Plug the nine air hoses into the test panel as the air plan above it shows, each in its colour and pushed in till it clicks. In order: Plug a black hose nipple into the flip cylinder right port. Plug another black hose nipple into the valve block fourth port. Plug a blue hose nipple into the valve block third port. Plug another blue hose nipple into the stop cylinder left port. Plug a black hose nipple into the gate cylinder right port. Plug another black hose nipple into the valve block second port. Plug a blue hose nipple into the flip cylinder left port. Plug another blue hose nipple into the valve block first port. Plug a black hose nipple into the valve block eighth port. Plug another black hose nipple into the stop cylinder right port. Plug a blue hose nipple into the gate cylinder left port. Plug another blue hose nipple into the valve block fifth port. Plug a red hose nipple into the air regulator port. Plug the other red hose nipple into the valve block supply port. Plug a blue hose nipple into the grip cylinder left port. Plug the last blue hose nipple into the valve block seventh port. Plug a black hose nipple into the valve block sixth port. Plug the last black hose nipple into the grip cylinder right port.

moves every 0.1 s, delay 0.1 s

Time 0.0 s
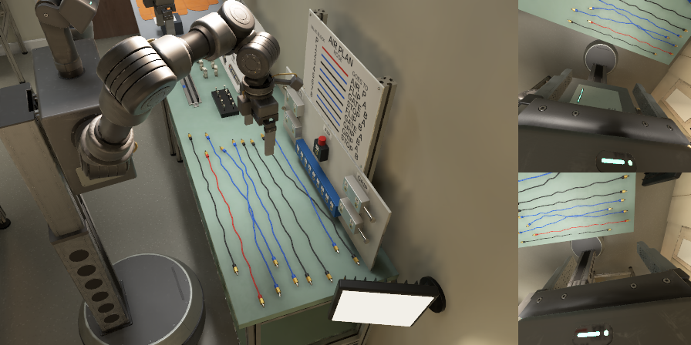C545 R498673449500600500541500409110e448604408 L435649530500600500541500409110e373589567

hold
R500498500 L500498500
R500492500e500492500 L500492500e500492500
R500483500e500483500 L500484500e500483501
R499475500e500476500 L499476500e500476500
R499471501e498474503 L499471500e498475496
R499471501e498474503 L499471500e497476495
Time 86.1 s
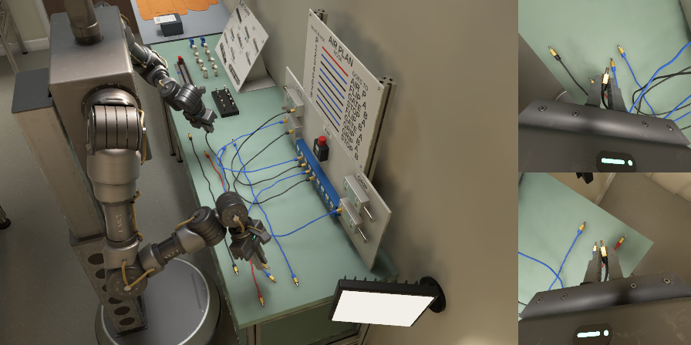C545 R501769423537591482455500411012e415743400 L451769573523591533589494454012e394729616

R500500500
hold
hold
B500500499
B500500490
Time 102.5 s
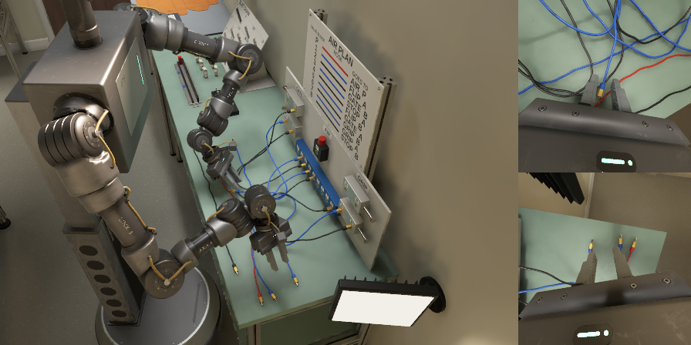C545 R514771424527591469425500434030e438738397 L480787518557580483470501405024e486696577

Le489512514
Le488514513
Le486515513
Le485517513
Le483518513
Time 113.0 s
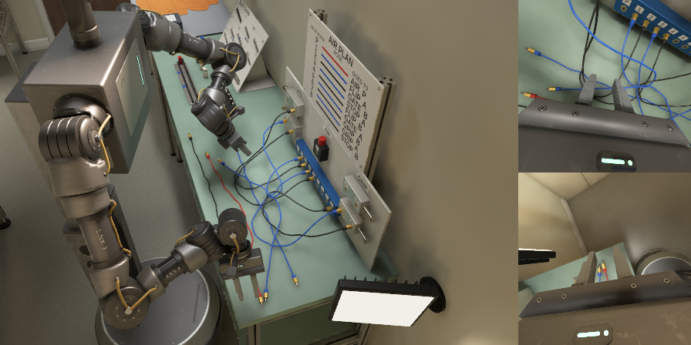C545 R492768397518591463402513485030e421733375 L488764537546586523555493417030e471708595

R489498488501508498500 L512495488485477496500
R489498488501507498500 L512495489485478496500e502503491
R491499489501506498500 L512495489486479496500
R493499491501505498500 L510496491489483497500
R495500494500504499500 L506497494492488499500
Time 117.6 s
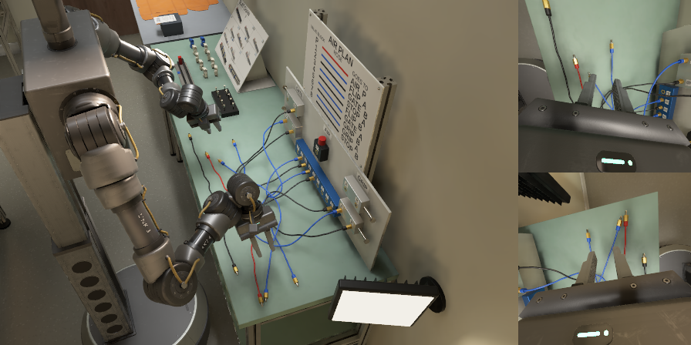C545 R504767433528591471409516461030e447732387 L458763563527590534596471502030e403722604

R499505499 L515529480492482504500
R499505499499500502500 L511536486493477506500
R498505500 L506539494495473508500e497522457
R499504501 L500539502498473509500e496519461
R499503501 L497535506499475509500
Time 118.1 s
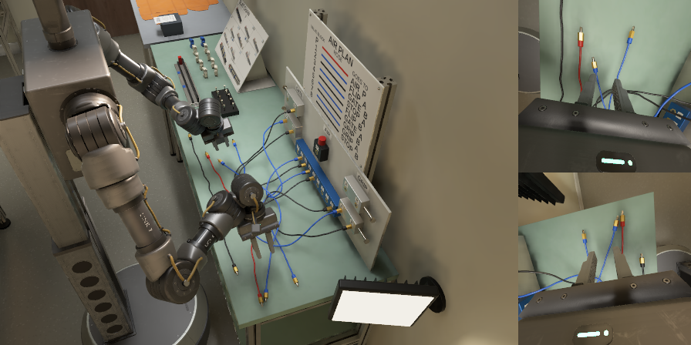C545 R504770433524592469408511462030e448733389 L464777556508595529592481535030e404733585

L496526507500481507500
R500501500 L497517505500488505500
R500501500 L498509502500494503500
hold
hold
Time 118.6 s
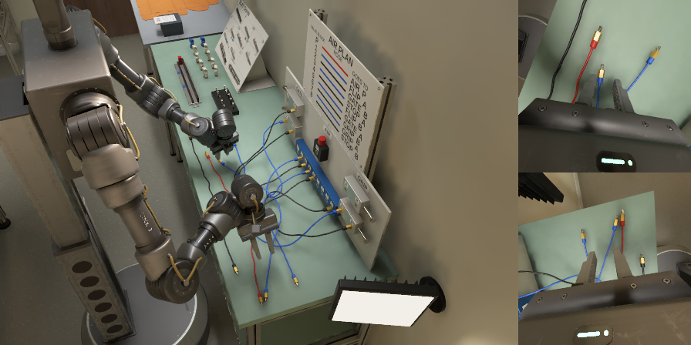C545 R504771433524592469408511462030e447733389 L463789558489595528580492560030e404737574

hold
hold
L500502501501499502495
L499504501502499504500e500502493
L498508501503498508500e501503486
L497512501504497510500e501503481
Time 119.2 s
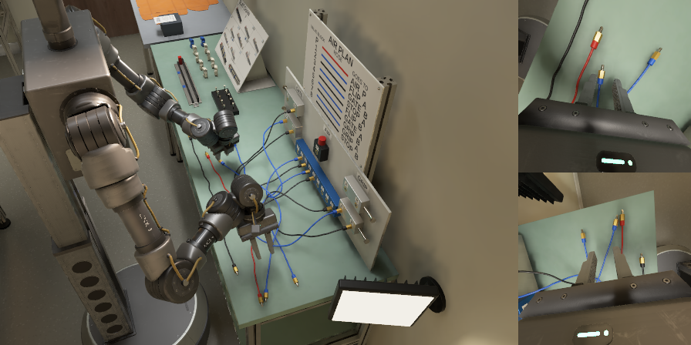C545 R503771433524592469408511462030e447733389 L463790558486595529579493561025e405737573

L497516500503497508500
L498517500502498505500
L498514500
L500510500
hold
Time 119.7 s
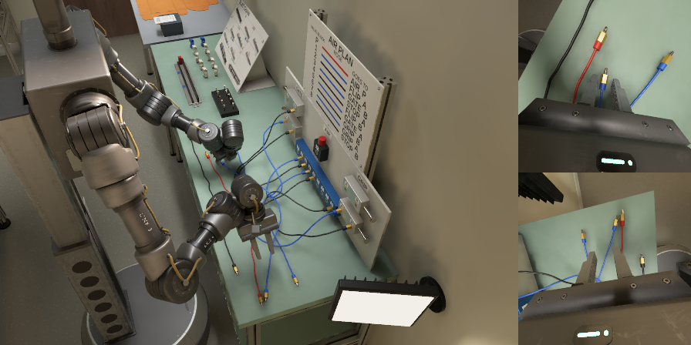C545 R504771433524592469408511462030e447733389 L462797558474591532577500564025e405738565

hold
hold
L500501501500500500475
hold
hold
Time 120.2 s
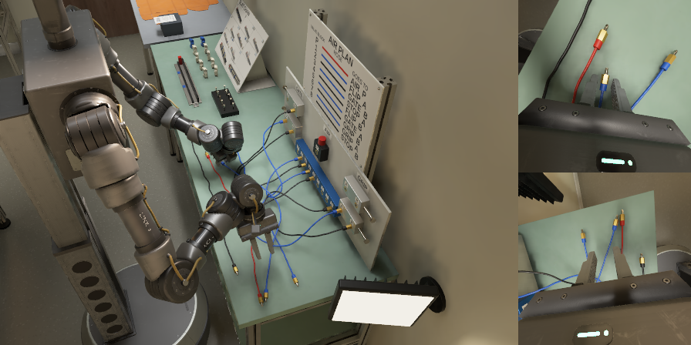C545 R504771433524592469408511462030e447733389 L461798558474591532577500564022e405738564

hold
L501501501
hold
hold
hold
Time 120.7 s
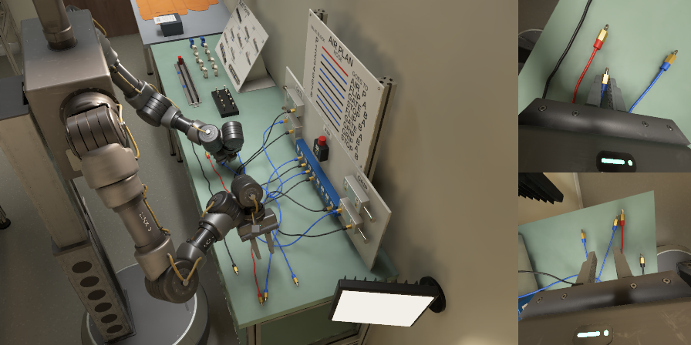C545 R503771433524592469408511462030e447733389 L461798558474591532577500564012e405738564

hold
hold
hold
R500503499499503501500 L500498501500501500500
R501508498499506502500 L499494503
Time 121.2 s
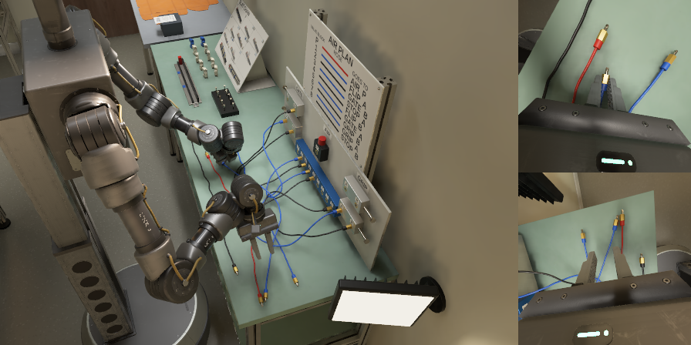C545 R503771433524592469408511463030e447733389 L461798558474591532577500564012e405738564

R501515497499511503500 L498487505500503499500
R502521495499514503500 L497483508499504497500
R502524494499516502500 L495485515499509495500
R503525494500517501500 L492489522499512495500
R502523494500517501500 L489493526500515497500
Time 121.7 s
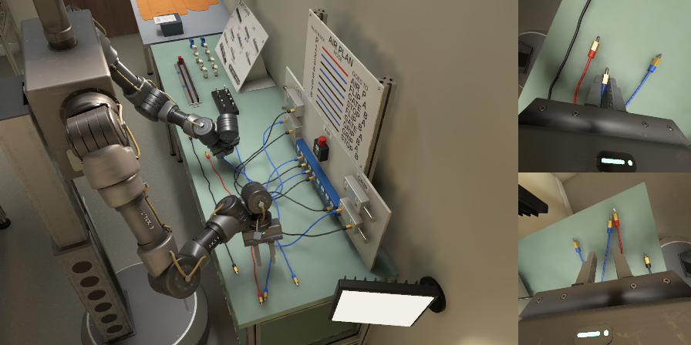C545 R504780430513592463402506482030e448735394 L460792562482593533583496556012e402738571

R502521495499516502500 L489495526500514500500
R501516496499512502500 L491497521501510501500
R501511498499508502500 L494498514501506501500
L497499507501504501500
R500501499500502501500
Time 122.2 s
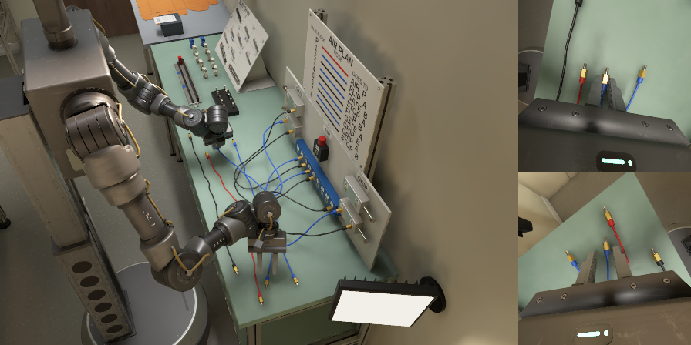C545 R505788429502592461400503503030e448738400 L456790572489593536591495541012e394739582

hold
hold
R500500501
hold
hold
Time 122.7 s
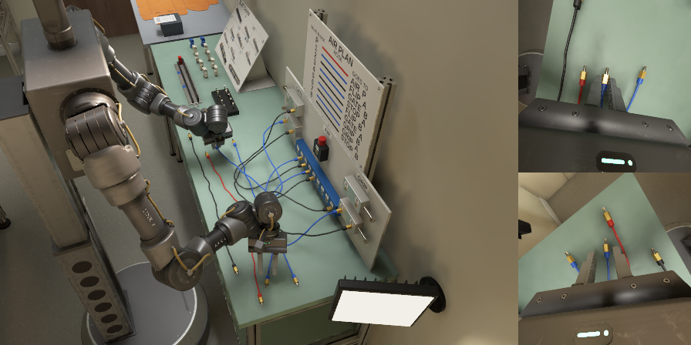C545 R505788428501592461400502504030e448738401 L456790573489592537592495540012e393739583

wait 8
R499505499499502500495
R499511497499503501500
R498519497499505502500
R498522497499505502500
R499520499
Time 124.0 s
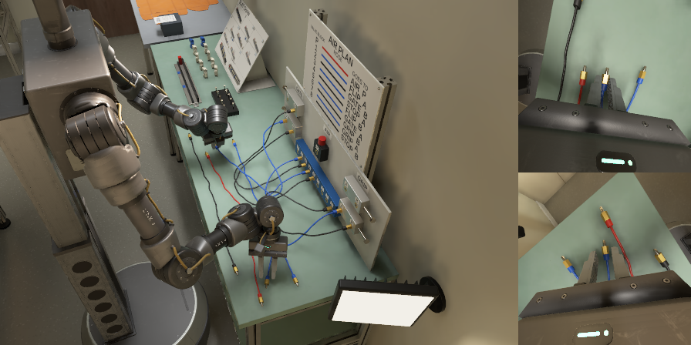C545 R505793427497591460400501509025e448739403 L456790572489592537592495540012e393739583

R500514499
R500507500
hold
R500501500
R500501500500500500475
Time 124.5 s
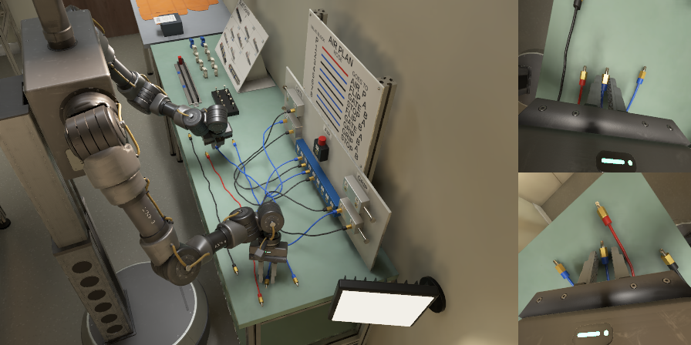C545 R505798427496591459401501511025e446740406 L456790573489592537592495540012e393739583

hold
hold
hold
hold
hold
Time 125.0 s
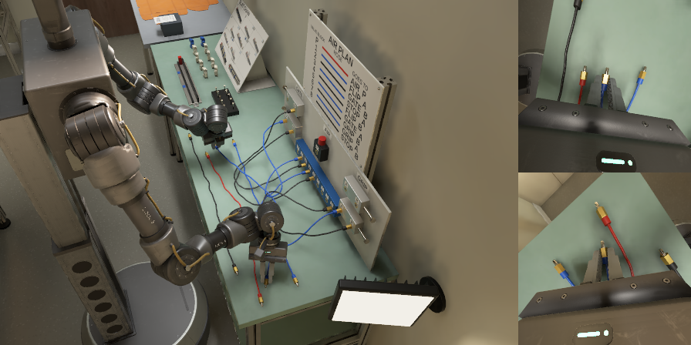C545 R505798427496591459401500511012e446740407 L456790572489592536592495540012e393739583

hold
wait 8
R500496500500498500500 L501496499500501500500
R500490502500495500500 L501492499500504500500
R500479504500491500500 L502483498500509499500
R500469507500486499500 L503476498500514496500
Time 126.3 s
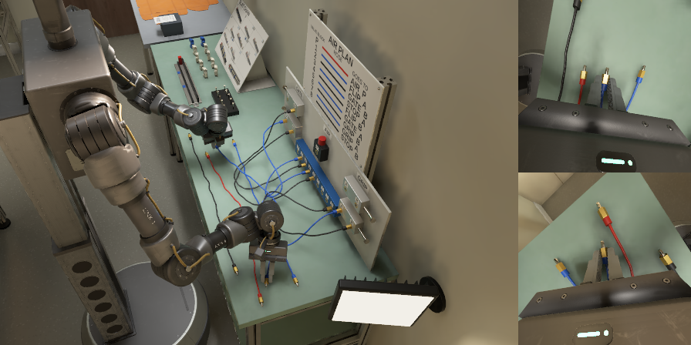C545 R505796427497591459400500508012e446740405 L456788572489592537592495538012e393738583

R501459511502479496500 L506468497499519493500
R502455517504473493500 L507464497499524491500
R501460524503469494500 L508466497500526493500
R500469529500468497500 L507471498502525497500
R500477533498468500500 L507477499504524500500
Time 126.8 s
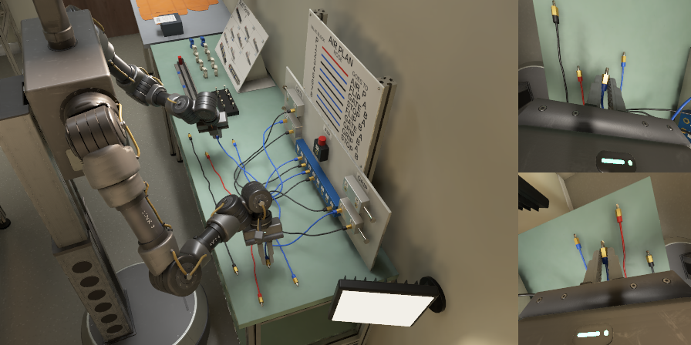C545 R505778434518592465404508472012e448735395 L459774571511592536599485506012e390736592

R501480534498468501500 L508479501505523501500
R500482535498468501500 L508480500504523501500
R499483536497469501500 L507480500504522502500
R499485540497470502500 L507481499504522502500
R501488546497470503500 L510481500504523503500
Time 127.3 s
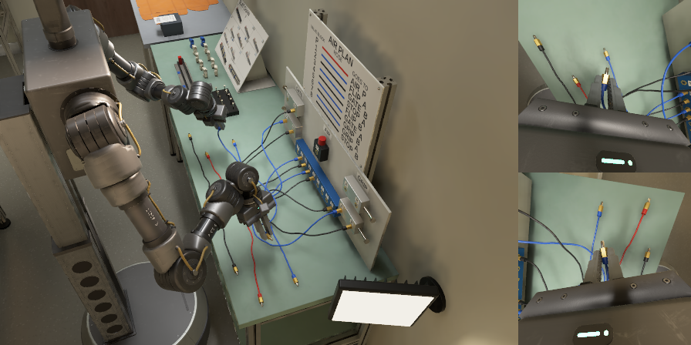C545 R505768450534591475432505427012e451735397 L462763570524590535594488467012e390734595

R504494555497470503500 L515484501504523505500
R506499563497470502500 L518485502504523506500
R507503569499469501500 L520487502503524506500
R509504571500469500500 L522487502502525505500
R513507568501470500500 L528486503502525503500
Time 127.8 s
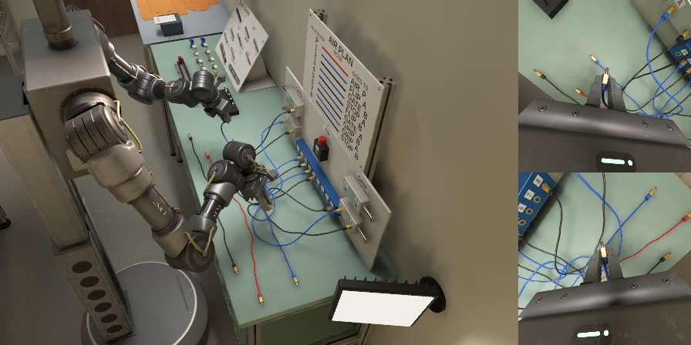C545 R506766477540591489476499403012e454739416 L470755571530591530575497433012e392735591

R519509561501472500500 L535484506502524501500
R528514546501477500500 L544484510501520500500
R534517532501482499500 L549485513500516500500
R538520521500487499500 L552485515500513500500
R538520515500489500500 L551486515501512500500
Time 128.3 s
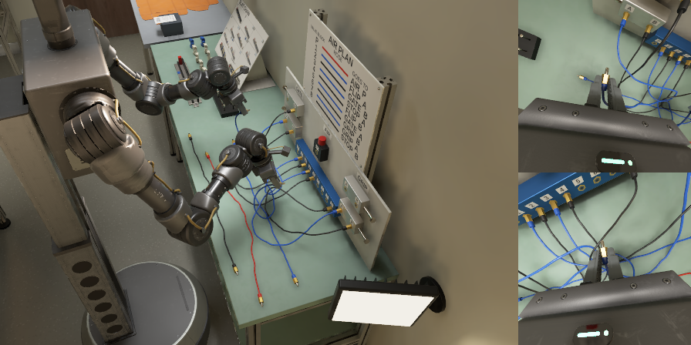C545 R516771504540591507519499402012e451741439 L487748575536591519546500411012e402737577

R535520511501492500500 L546489513501509499500
R531522509501494500500 L540493512501507499500
R525521507500497499500 L529498510
R519518505500499499500 L520502508
R515512503 L515502505
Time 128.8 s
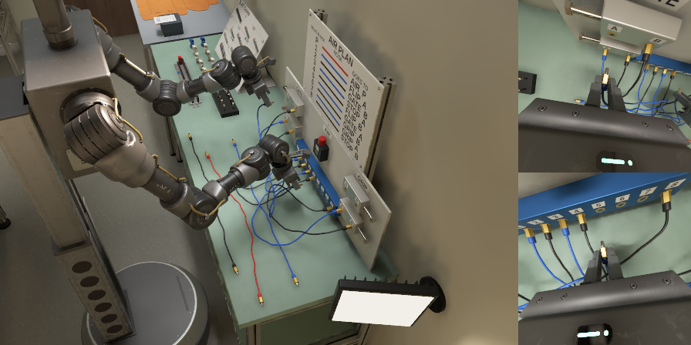C545 R532781511539591513533499405012e455738450 L508745581538591513533500406012e418729568

R513506502 L512501504
R510502502 L510499503
R508501501 L508499503
R505500501
hold
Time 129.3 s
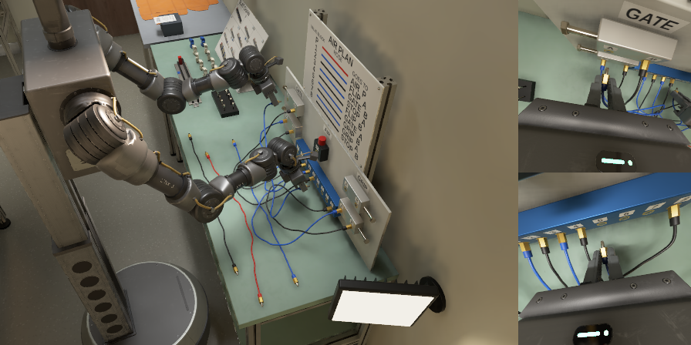C545 R538784512539591513532499405012e458735454 L514745583538591514533500406012e422726567

L500500500
hold
hold
hold
hold
hold
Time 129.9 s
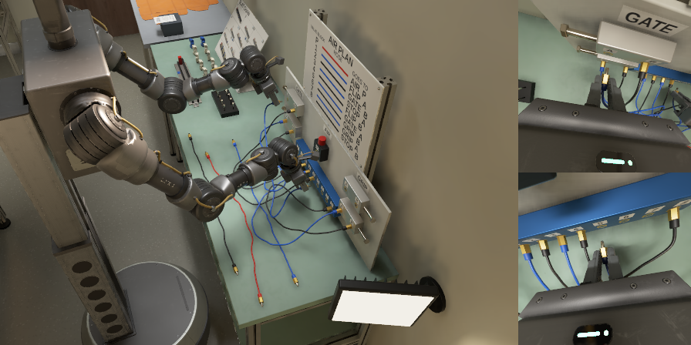C545 R539784512539591513532499405012e459734454 L514745583539591514533500406012e423726567

L499499501
hold
hold
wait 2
R503500500 L503500502500501500500
R507500500 L506500504
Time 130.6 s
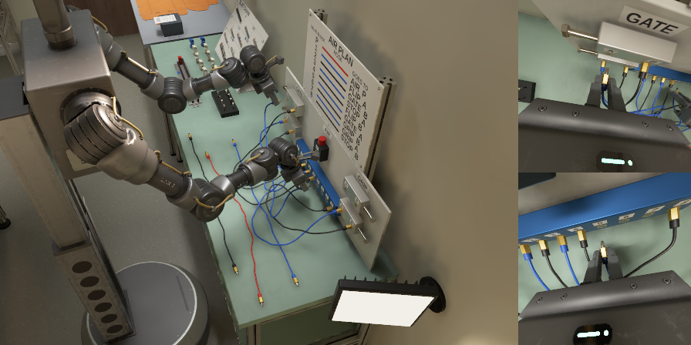C545 R539785512539591513532499405012e459734454 L514745584539591514533500406012e423726567

R511499500500500501500 L510501505
R512499501 L511501506499500500500
R511499501 L510501505
R509500502 L508500504
R509499502501500499500 L507500503
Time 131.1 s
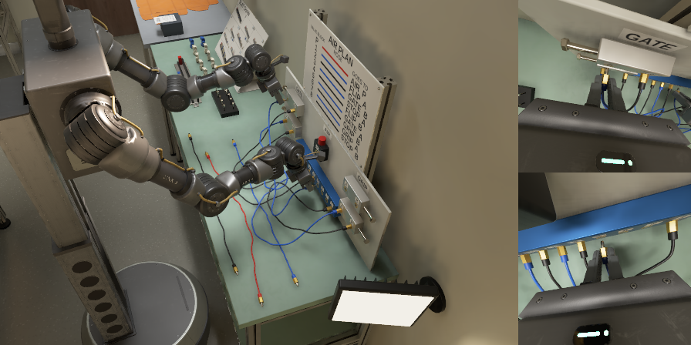C545 R544785513538592513532500405012e462732456 L519746586539591513532499405012e426723566

R508499502 L507499502
R508499502 L508499503501500499500
R509500503500501499500 L509500504
R508500502
hold
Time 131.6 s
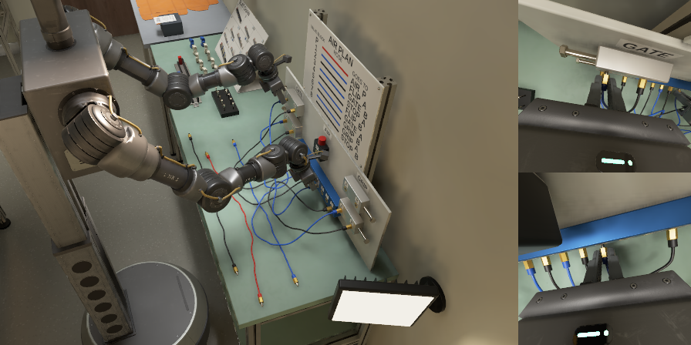C545 R546784513538591513532500405012e464729458 L521746587538591513532500405012e428720566

hold
hold
hold
hold
hold
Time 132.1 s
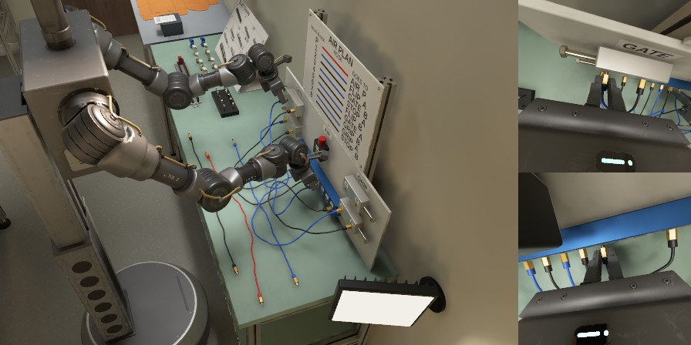C545 R546784513538591513532500405012e465729458 L521746587538592513532500405012e429720566

R508500502 L508500503
R511500503501500498500 L510500503501500498500
R513500504 L512500504
R513500504 L513500504
R513500504
L512500504
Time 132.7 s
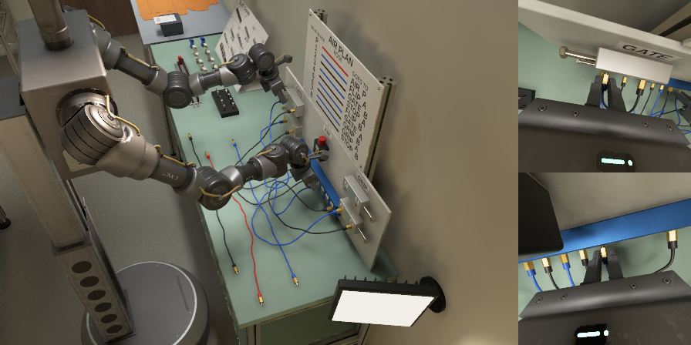C545 R547784514538592513532500405012e466728459 L521746587538592513532500405012e430719566

hold
hold
R503500501500500499500 L503500501500500499500
R497500499500500500500 L498499499500500500500
R496500499 L497499498
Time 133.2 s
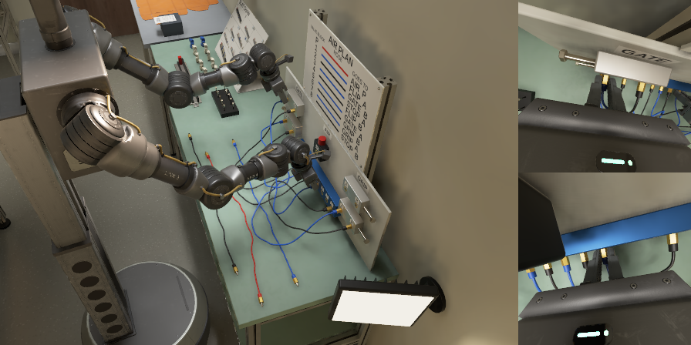C545 R548784514539591513532500405012e466728459 L522746587538591513532500405012e430719566

hold
hold
L497499499
hold
hold
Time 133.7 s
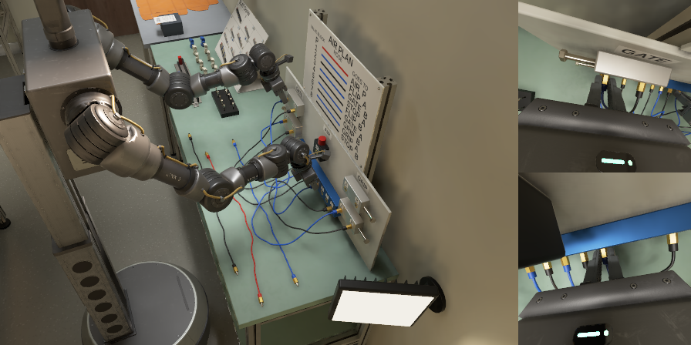C545 R548784514539591513532500405012e465729458 L522746587539591513532500405012e429720566

hold
R498500500500500501510 L498499500500500501510e498501505
R499499500 L499499500e499500505
R497494500 L497494499e499500503
R494487498 L493488498
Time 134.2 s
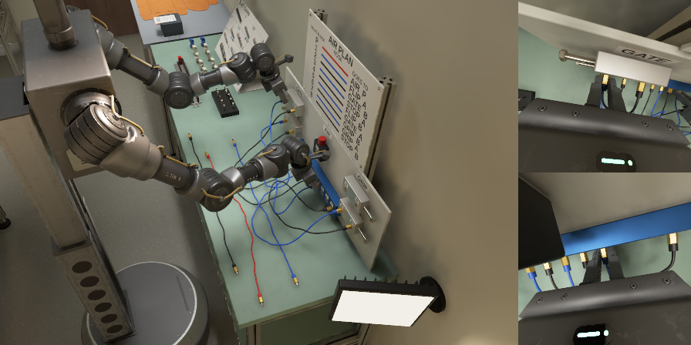C545 R547784514538591513532500405021e465729459 L522746587538591513532500405013e428720567

R484480493 L484483496
R474475488500502500500 L472482493500498500500
R460474481500504500500 L456489491500496500500
R448475475500507500500 L442499489500493500500
R441479468499509500500 L435508489500491500500e453535504
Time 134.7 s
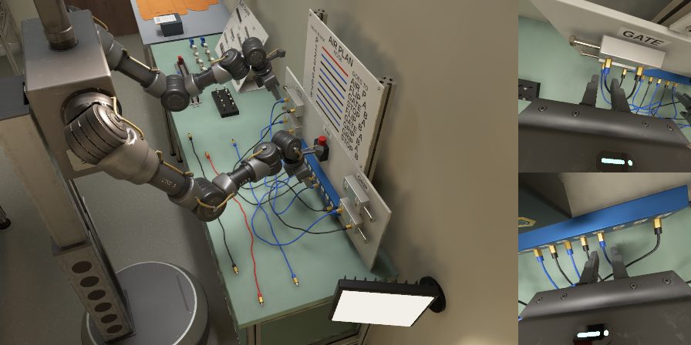C545 R539775510539591513530500405022e458735452 L512739585538591514534500406022e423725568

R443481463499512500500 L436511488500488500500e451531507
R450487453500517500500 L441515487499484499500e452525515
R459492444500522501508 L446519485499479498508e453518524
R470498435500526501500 L455523484498475497500
R479501431500529501500 L462525484498472496500
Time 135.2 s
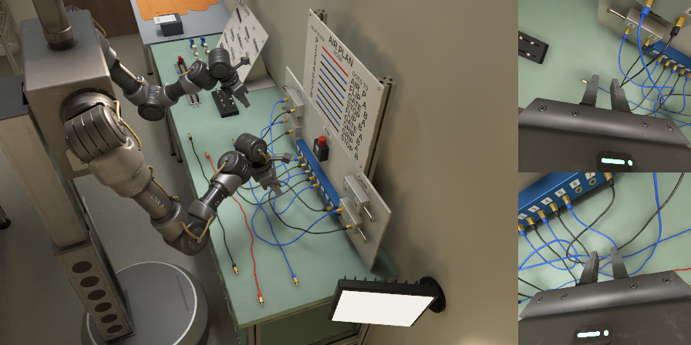C545 R514767490541591503507500400022e449742428 L483744578536591522555499416025e400739574

R484505428500531501500 L466526485496472495500
R486505426499532501500 L467527484494472494500
R486505425499533500500 L467527483493472494500
R485504426499532500500 L468527483492472495500
R484505426500532500500 L467527483491472496500
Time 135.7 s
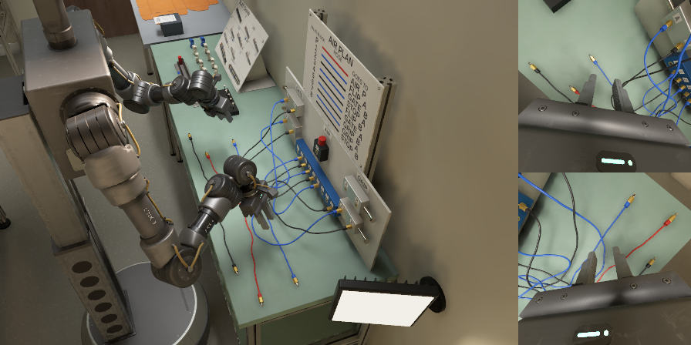C545 R506768456537591483459500409030e446738401 L467756570532589532586488450030e387740585

R485506429500532500500 L468527483490472496500
R487511433499532500500 L470530486490471498500
R490517442499531500500 L474534491491470500500
R494525455499529500500 L480538497494470503500
R498530469499526500500 L486538502497472505500
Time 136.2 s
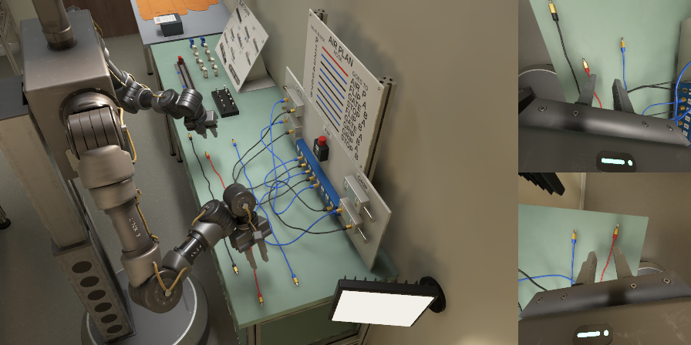C545 R499772423524591467418500442030e437734384 L452771563521593531598479498030e378741587

R501533480499523500500 L491537506499475507500
R502532488500519500500 L494533508499479507500
R502524493500514500500 L496525506500485506500
R501516496500509500500 L497517504500490504500
R500507498 L498507502500495502500
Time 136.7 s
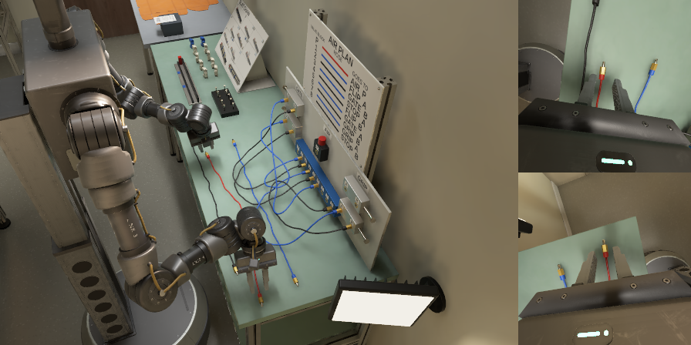C545 R499787413510591461403500475030e434737387 L447787565499595533593489536030e379744581

L499502501500498501500
R500501500
hold
R500500500
hold
